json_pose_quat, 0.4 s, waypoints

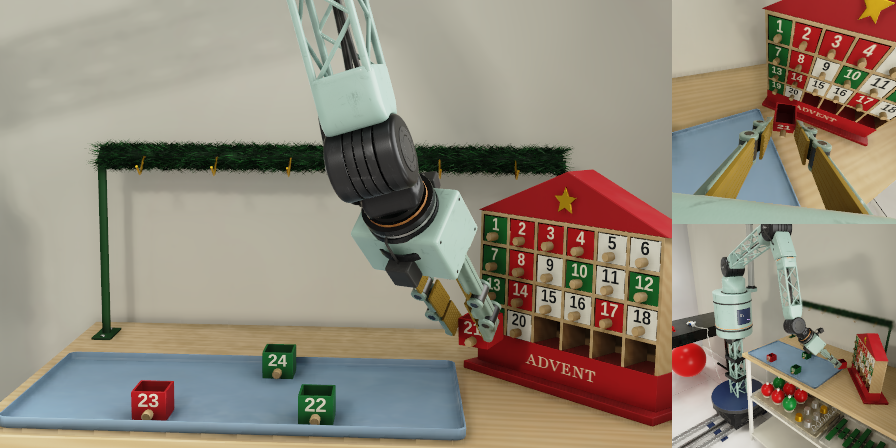R 918 8 113, 38 62 -69, 85 -53 0, 43. Base. Camera 796 -1362 448, -4 99 -15, 100 4 1
{"arm": {"position": [0.918, 0.008, 0.113], "rotation": [0.192, -0.803, -0.446, -0.346], "gripper": 0.043}, "base": [0.000, 0.000, 0.000]}

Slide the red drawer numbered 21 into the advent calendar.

{"arm": {"position": [0.950, 0.004, 0.104], "rotation": [0.152, -0.845, -0.339, -0.384], "gripper": 0.033}}
